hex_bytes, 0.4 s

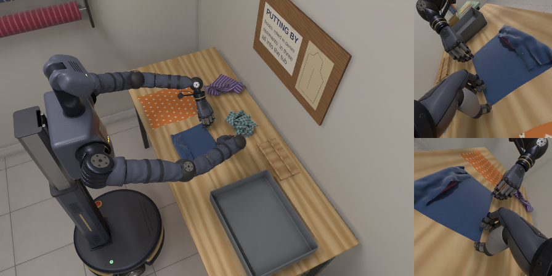R 92 1384 976, -1 100 0, -45 0 89, 36, tips 15 21 125, 21 73 125, 4 72 125, -13 73 122, -28 75 109. L -10 1385 1172, 0 100 0, -46 0 89, 35, tips 15 -22 124, 21 -72 125, 4 -72 125, -12 -73 122, -28 -74 109. Base. Camera 1414, 1 79 61, 100 -1 0

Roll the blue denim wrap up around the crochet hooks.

7F97FB8188008008009F780080080080080080080080080080080080080080080080B805819800800800A11800800800800800800800800800800800800800800800800800800
